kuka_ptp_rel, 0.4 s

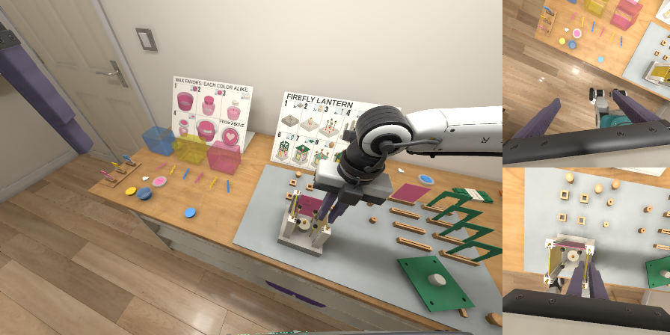R joints 112 53 -115 126 -83 77 -88, 359 -209 139, 0 0 -100, -37 -93 0, 13. L joints 156 57 -118 108 -49 108 -121, 331 290 403, 0 0 -100, 18 -98 0, 128. Torso joints 371. Base. Camera 151 -3 542, 70 -3 -72, -4 -100 0

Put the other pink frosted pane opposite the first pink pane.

R: PTP_REL {A1 2.14, A2 0.95, A3 1.79, A4 -0.44, A5 2.98, A6 2.62, A7 -1.23}
R: GRIP(17.9)
L: PTP_REL {A1 0.04, A2 0.03, A3 0.01, A4 0.05, A5 0.01, A6 0.01, A7 0.03}
